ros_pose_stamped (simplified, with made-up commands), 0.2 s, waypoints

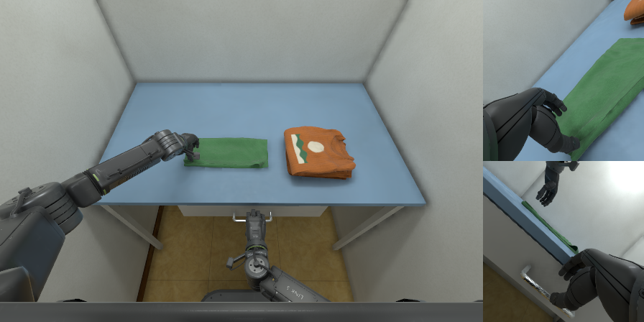R 385 -30 763, 51 0 -86, 86 0 51, 31, tips 12 18 105, 17 61 106, 3 61 105, -10 62 103, -23 63 92. L 614 179 868, 8 -2 -100, -98 17 -8, 47, tips 12 -9 105, 18 -69 105, 4 -69 105, -11 -69 102, -23 -71 92. Base. Head 0 54. Camera 126 1 1499, 58 0 -82, 0 -100 0
right_pose: {position: {x: 0.3847, y: -0.0304, z: 0.7633}, orientation: {x: 0.682, y: 0.683, z: 0.186, w: 0.185}}
right_gripper: {position: 0.0306}
right_thumb: {thumb_x: 0.0125, thumb_y: 0.0179, thumb_z: 0.1047}
right_index: {index_x: 0.0174, index_y: 0.0610, index_z: 0.1057}
right_middle: {middle_x: 0.0033, middle_y: 0.0611, middle_z: 0.1054}
right_ring: {ring_x: -0.0105, ring_y: 0.0616, ring_z: 0.1026}
right_little: {little_x: -0.0227, little_y: 0.0627, little_z: 0.0918}
left_pose: {position: {x: 0.6136, y: 0.1786, z: 0.8684}, orientation: {x: -0.644, y: 0.764, z: -0.031, w: 0.024}}
left_gripper: {position: 0.0469}
left_thumb: {thumb_x: 0.0124, thumb_y: -0.0095, thumb_z: 0.1049}
left_index: {index_x: 0.0178, index_y: -0.0690, index_z: 0.1054}
left_middle: {middle_x: 0.0037, middle_y: -0.0689, middle_z: 0.1053}
left_ring: {ring_x: -0.0107, ring_y: -0.0695, ring_z: 0.1025}
left_little: {little_x: -0.0234, little_y: -0.0709, little_z: 0.0916}
base: {forward: 0.0000, left: 0.0000, turn_left: 0.000}
head: {pan: 0.000, tilt: 0.951}

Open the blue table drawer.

right_pose: {position: {x: 0.3895, y: -0.0300, z: 0.7488}, orientation: {x: 0.682, y: 0.683, z: 0.185, w: 0.184}}
right_gripper: {position: 0.0305}
right_thumb: {thumb_x: 0.0126, thumb_y: 0.0177, thumb_z: 0.1047}
right_index: {index_x: 0.0174, index_y: 0.0611, index_z: 0.1057}
right_middle: {middle_x: 0.0033, middle_y: 0.0607, middle_z: 0.1053}
right_ring: {ring_x: -0.0104, ring_y: 0.0617, ring_z: 0.1025}
right_little: {little_x: -0.0228, little_y: 0.0628, little_z: 0.0918}
left_pose: {position: {x: 0.6137, y: 0.1772, z: 0.8675}, orientation: {x: -0.644, y: 0.764, z: -0.031, w: 0.024}}
left_thumb: {thumb_x: 0.0125, thumb_y: -0.0092, thumb_z: 0.1049}
left_index: {index_x: 0.0178, index_y: -0.0686, index_z: 0.1054}
left_middle: {middle_x: 0.0037, middle_y: -0.0690, middle_z: 0.1052}
left_ring: {ring_x: -0.0107, ring_y: -0.0697, ring_z: 0.1025}
left_little: {little_x: -0.0234, little_y: -0.0710, little_z: 0.0916}
base: {forward: 0.0002, left: -0.0001, turn_left: 0.000}
